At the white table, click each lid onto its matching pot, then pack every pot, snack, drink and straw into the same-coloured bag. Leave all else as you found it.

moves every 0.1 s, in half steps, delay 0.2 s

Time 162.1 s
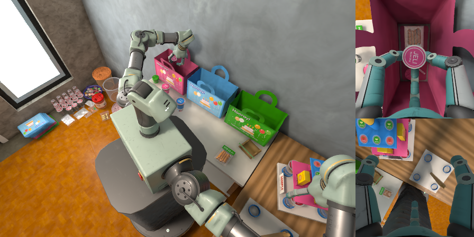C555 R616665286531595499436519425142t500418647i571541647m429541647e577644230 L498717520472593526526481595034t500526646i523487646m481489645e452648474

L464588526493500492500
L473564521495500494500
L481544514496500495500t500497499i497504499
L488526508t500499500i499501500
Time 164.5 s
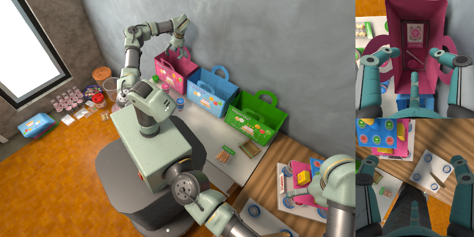C555 R616665286530595498436519425142t500418647i571541647m429541647e577644230 L498695517482597518523486596069t500543646i537479647m464479647e446639473

L416492371492476485500
L420528376491478487500i501500500
L435570392488482486500
L454606415488486486500
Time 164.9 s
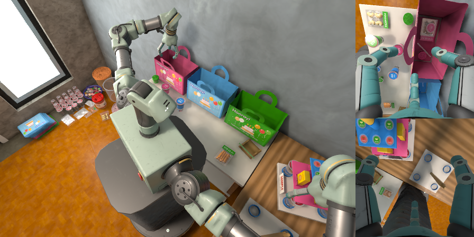C555 R616665286531595499436519425142t500418647i571541647m429541647e577644230 L487685499488598514511488599074t500545646i539477647m461477647e428639470

L477634440487490488500
L494640463488496489500
L507632481489500491500
L515612492492502491500
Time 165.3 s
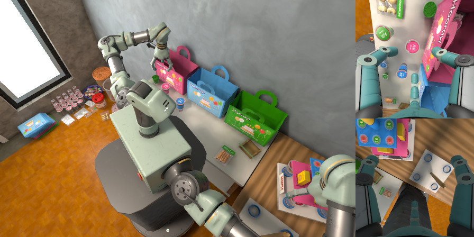C555 R616665286531595499436519425142t500418647i571541647m429541647e577644230 L478699484494600507502493600075t500545646i539477647m461477647e414652466

L517588498493502492500
L515562502495502494500
L507536502
hold
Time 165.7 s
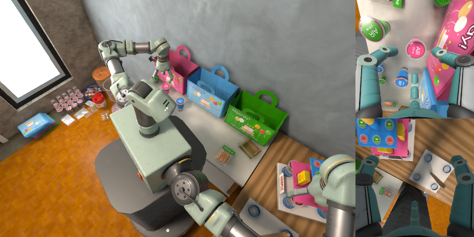C555 R616665286531595498436519425142t500418647i571541647m429541647e577644230 L480719482498600501502499600075t500545646i539477647m461477647e413656466

hold
hold
L499520498
L499542498
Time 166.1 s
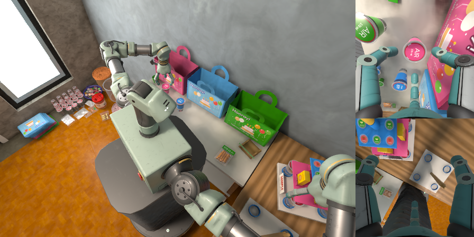C555 R616665286531595499436519425142t500418647i571541647m429541647e577644230 L482724482500600500502500600075t500545646i539477647m461477647e414656466

L499560498
L499560498
L499550498
L499538498t500496500i496502500m504502500
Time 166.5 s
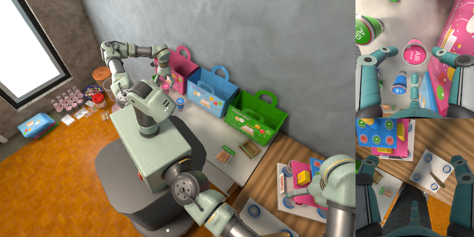C555 R616665286531595499436519425142t500418647i571541647m429541647e577644230 L482730482500600500502500600075t500545646i539477647m461477647e414657467

L499522498t500488500i490506500m510506500
L499510498t500497500i496502500m504502500
Lt500498500i498501500m502501500
Lt500499500i499501500m501501500
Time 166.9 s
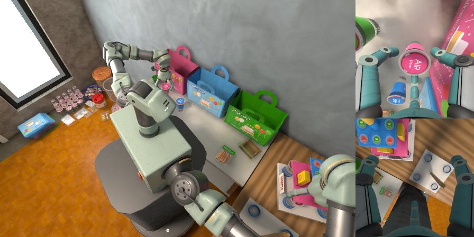C555 R616665286531595498436519425142t500418647i571541647m429541647e577644230 L482737482500600500502500600066t500541647i536479647m464479647e416658467

Lt500494499i494504499m506504499
Lt500497500i497502500m503502500
Li497501500m502501500
Lt500496499i494503498m506503498
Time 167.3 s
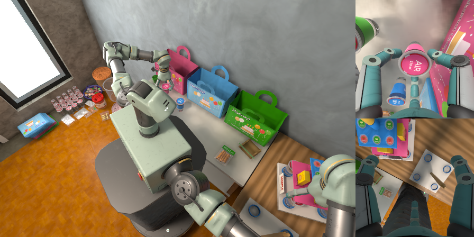C555 R616665286531595499436519425142t500418647i571541647m429541647e577644230 L482738482500600500502500600055t500536646i531483646m469482646e416658467

L497480500t500495499
L496448498t500494499i493504498m507504498
L495408497
L490372495500498500500
L489350496
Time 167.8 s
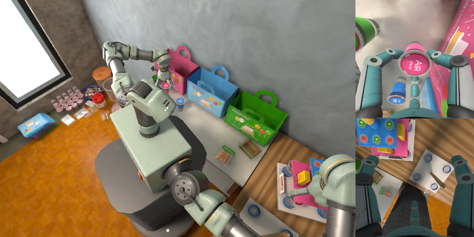C555 R616665286531595498436519425142t500418647i571541647m429541647e577644230 L481736482500600500502500600053t500535646i529483646m470483646e415658467

L489340499500496500500
L493338504
L497340508
L503340516e535450512
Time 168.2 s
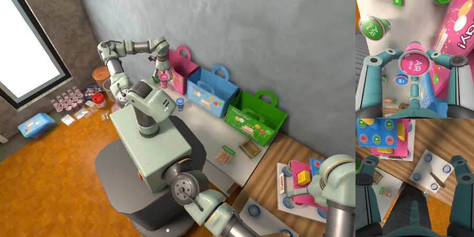C555 R616665286531595498436519425142t500418647i571541647m429541647e577644230 L480714482500600500501500600052t500534646i529483646m470483646e411656465

L510340523e549432516
L522346537498502501500e559418515
L533358553e573406513
L551388573498504501500
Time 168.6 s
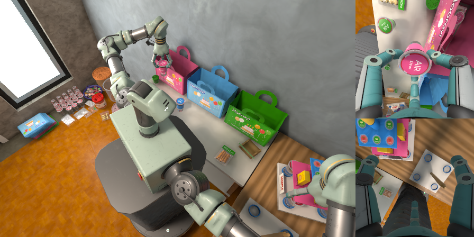C555 R616665286531595498436519425142t500418647i571541647m429541647e577644230 L480688485500600500500500600052t500534646i529483646m470483646e415649467

L569430594501504502500
L581480607503504500500
L584528610503504500500
L575564597502504499500
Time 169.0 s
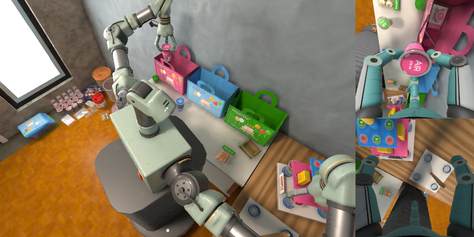C555 R616665286531595499436519425142t500418647i571541647m429541647e577644230 L488668496500600499502501600052t500534646i529483646m470483646e429635469

L557584577502504499500
L538584552
L521576530
L509556513
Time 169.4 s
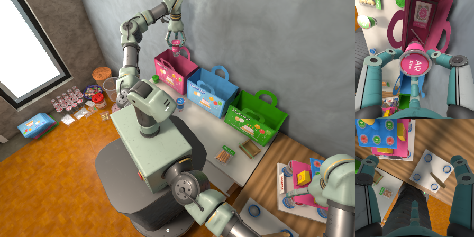C555 R617665286530595498436519425142t500418647i571541647m429541647e577644230 L501675512499600499505501600052t500534646i529483646m470483646e447634471

hold
hold
hold
hold
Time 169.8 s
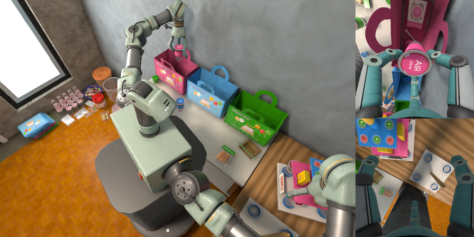C555 R616665286531595499436519425142t500418647i571541647m429541647e577644230 L504686516500600500505500600052t500534646i529483646m470483646e450639473

L497498497
hold
hold
L499526498
L498558501
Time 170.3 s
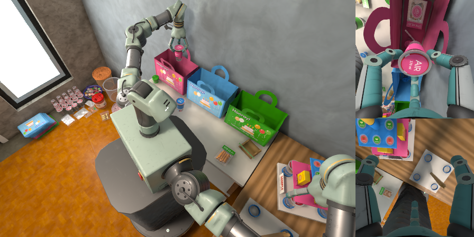C555 R616665286531595498436519425142t500418647i571541647m429541647e577644230 L504687516500600500505500600052t500534646i529483646m470483646e449639473

L498596501
L498618501
L497634500
L496638498
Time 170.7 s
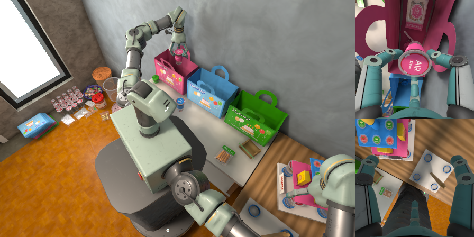C555 R616665286531595499436519425142t500418647i571541647m429541647e577644230 L505697516500600500505500600052t500534646i529483646m470483646e449644474

L497634497
L499624496
L497608497
L497588497
